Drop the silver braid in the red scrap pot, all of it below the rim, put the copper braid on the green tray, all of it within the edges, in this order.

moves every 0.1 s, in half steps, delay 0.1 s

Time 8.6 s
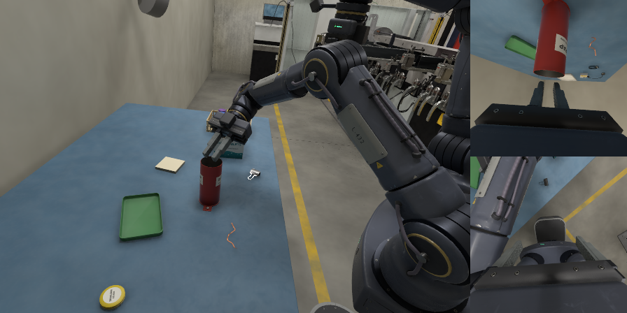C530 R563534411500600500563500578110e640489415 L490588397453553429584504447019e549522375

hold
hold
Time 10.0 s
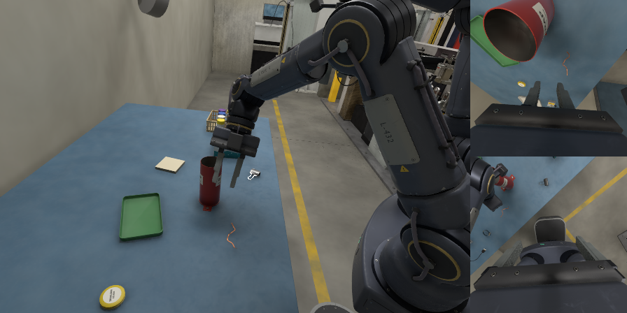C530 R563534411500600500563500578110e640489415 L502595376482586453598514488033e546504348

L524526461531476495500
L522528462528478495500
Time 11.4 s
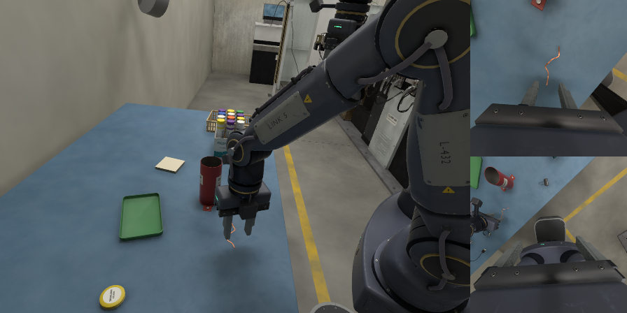C530 R563534411500600500563500578110e640489415 L512615358500600500595500533040e548498319

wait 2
L503522500500500500479
L503542500
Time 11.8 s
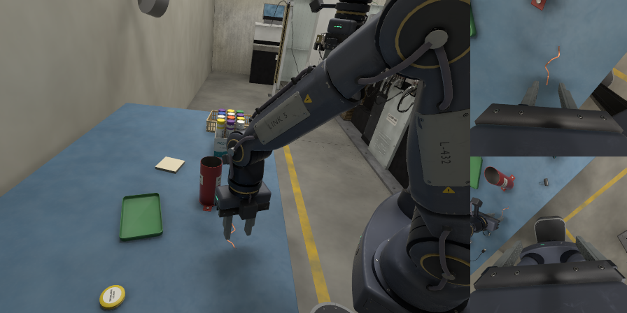C530 R563534411500600500563500578110e640489415 L512615358500600500595500533040e548498319

L500544500
L500534500
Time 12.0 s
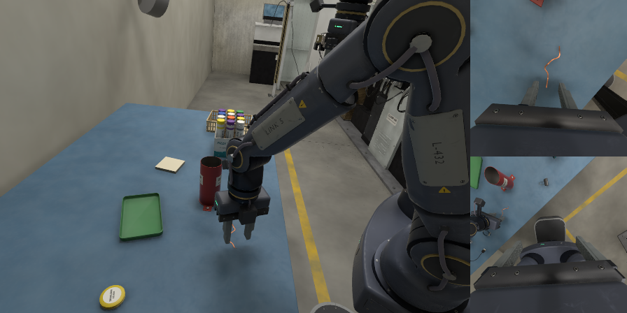C530 R563534411500600500563500578110e640489415 L512620358500600500595500533040e545500322

L501526499
L503522500
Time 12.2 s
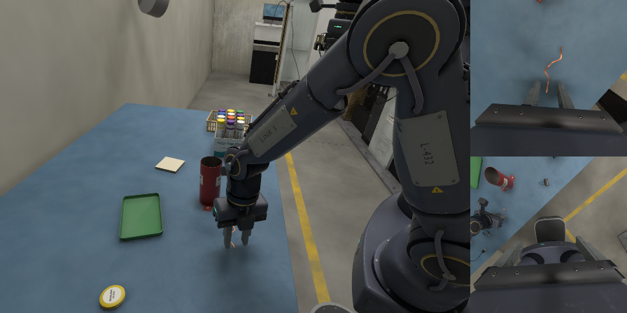C530 R563534411500600500563500578110e640489415 L511624358500600500595500533026e543502323

L503512500
hold
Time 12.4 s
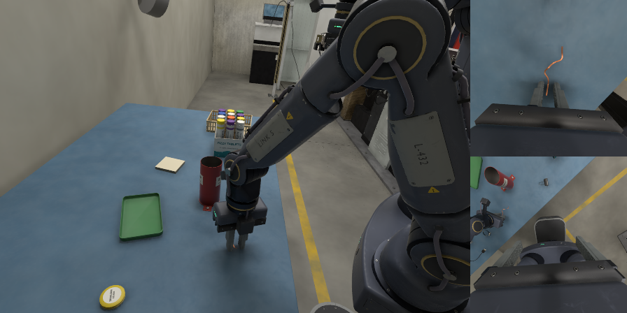C530 R563534411500600500563500578110e640489415 L511627358500600500595500533019e541503325

hold
L503500500500500500481
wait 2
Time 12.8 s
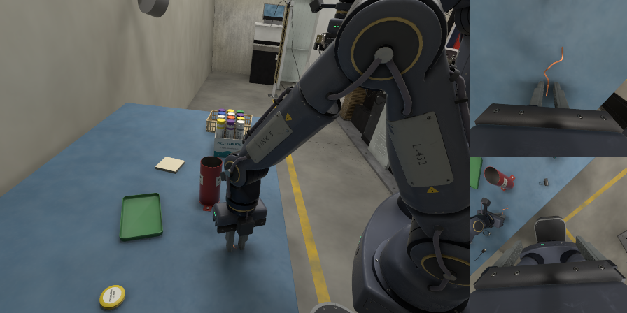C530 R563534411500600500563500578110e640489415 L511627358500600500595500533019e541503325

hold
hold
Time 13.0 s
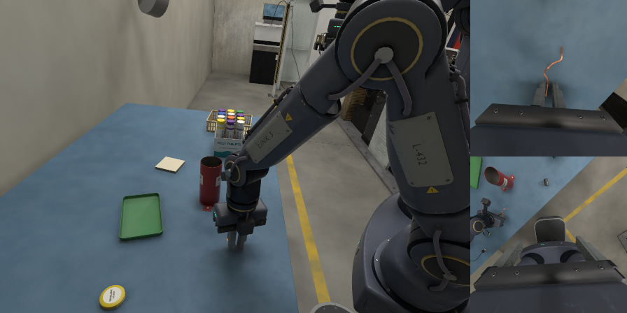C530 R563534411500600500563500578110e640489415 L512627358500600500595500533006e541503325

hold
L501498499
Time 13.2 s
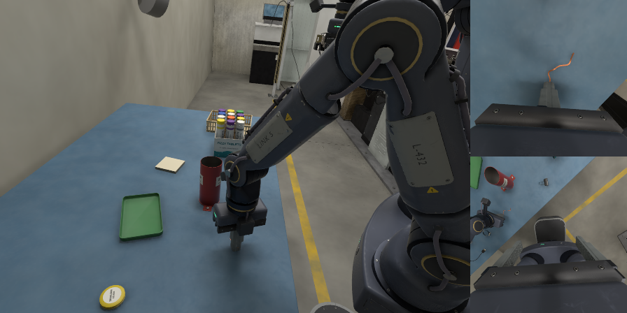C530 R563534411500600500563500578110e640489415 L512627358500600500595500533000e541503325

L501482499
L501460499
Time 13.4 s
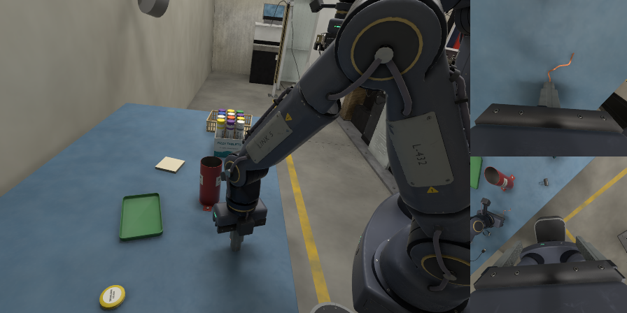C530 R563534411500600500563500578110e640489415 L511626358500600500595500533000e541503325

L503444500
L503442500
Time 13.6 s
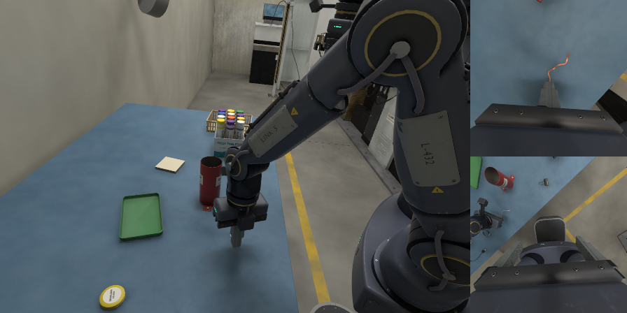C530 R563534411500600500563500578110e640489415 L511621358500600500595500533000e543501323

L501450501
L501460501
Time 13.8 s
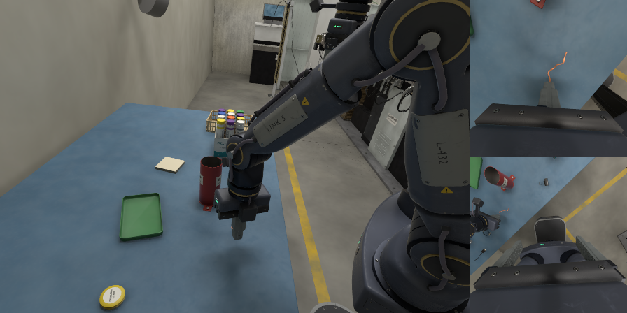C530 R563534411500600500563500578110e640489415 L511615358500600500595500533000e547499320

L503478500
hold
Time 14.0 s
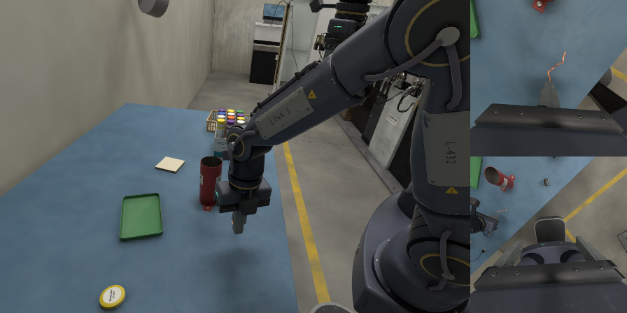C530 R563534411500600500563500578110e640489415 L511612358500600500595500533000e549497318

hold
hold
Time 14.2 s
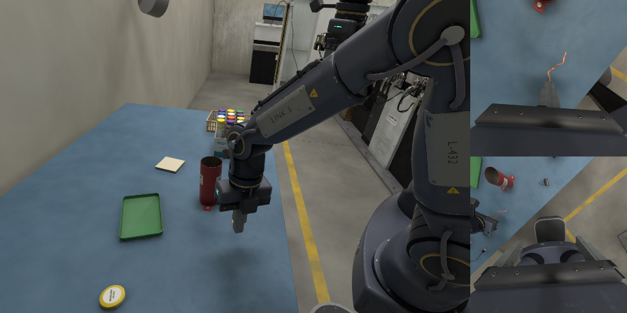C530 R563534411500600500563500578110e640489415 L512611358500600500595500533000e550497318

hold
hold
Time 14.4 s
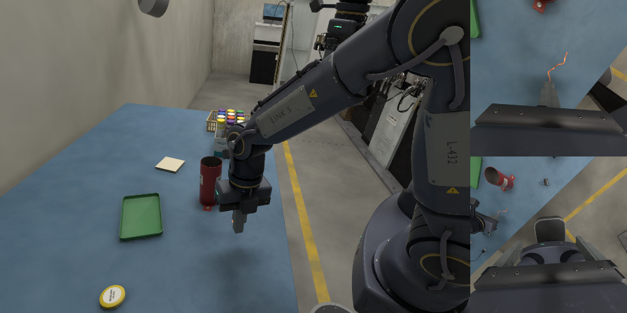C530 R563534411500600500563500578110e640489415 L512612358500600500595500533000e550497318

hold
hold
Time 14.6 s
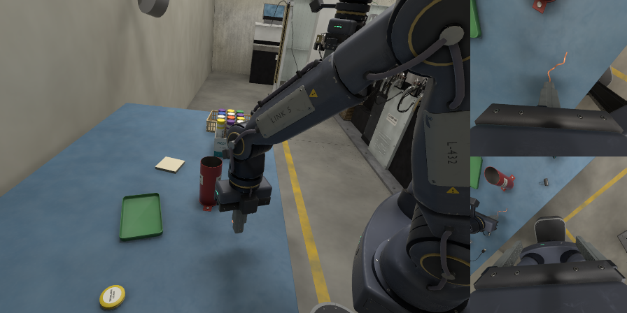C530 R563534411500600500563500578110e640489415 L512612358500600500595500533000e550497318

hold
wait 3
L480488505
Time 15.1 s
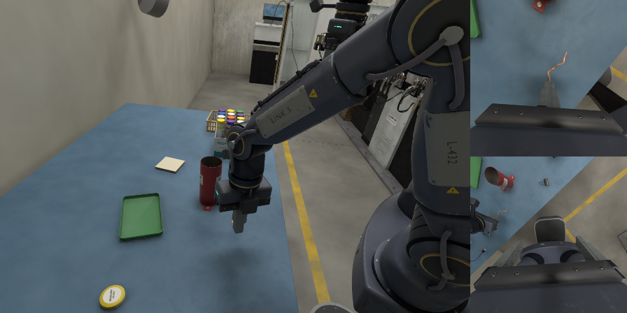C530 R563534411500600500563500578110e640489415 L512612358500600500595500533000e550497318

L453480512
L427484517
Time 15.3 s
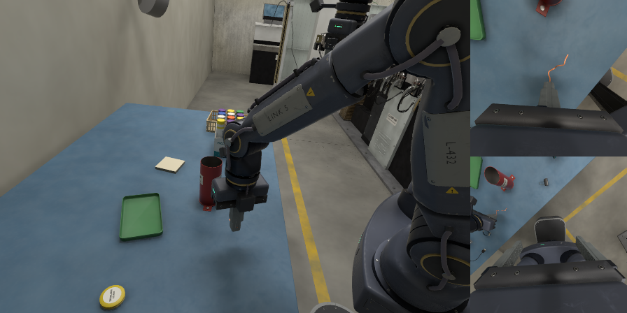C530 R563534411500600500563500578110e640489415 L508610359500600500595500532000e549497318

L409490520
L399494522
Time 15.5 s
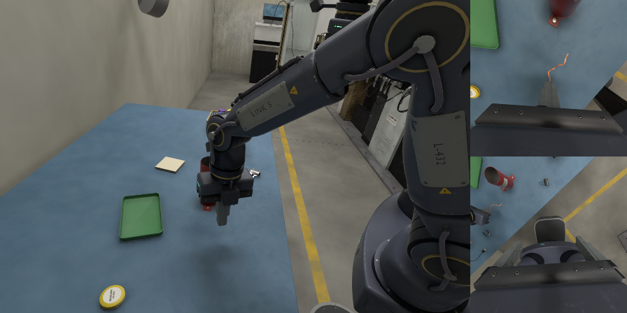C530 R563534411500600500563500578110e640489415 L499609361500600500595500533000e546499320

L395496523
L396498521
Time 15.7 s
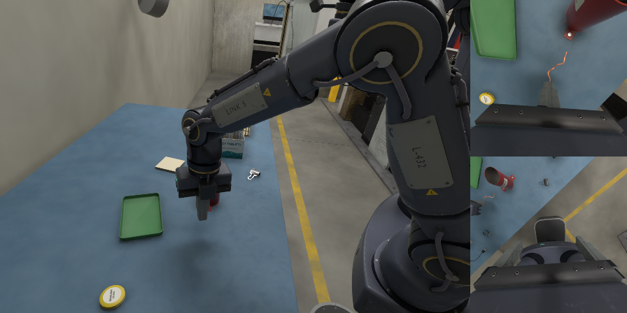C530 R563534411500600500563500578110e640489415 L488608363500600500595500533000e540503323

L395500523
L398506523
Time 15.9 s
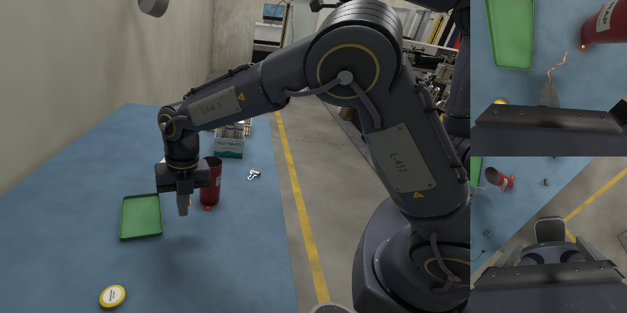C530 R563534411500600500563500578110e640489415 L476608366500600500595500533000e534509327

L402510522
L412512518
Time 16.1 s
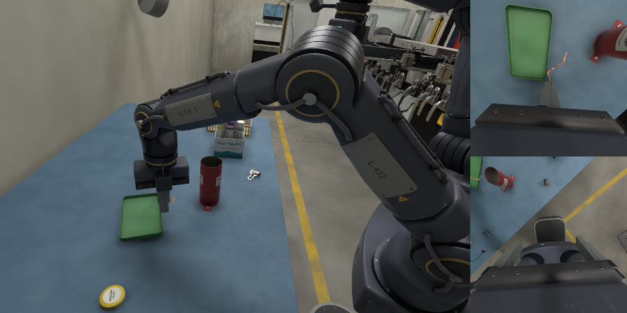C530 R563534411500600500563500578110e640489415 L465609368501600500595499533000e528516331

L429516515
L454526510
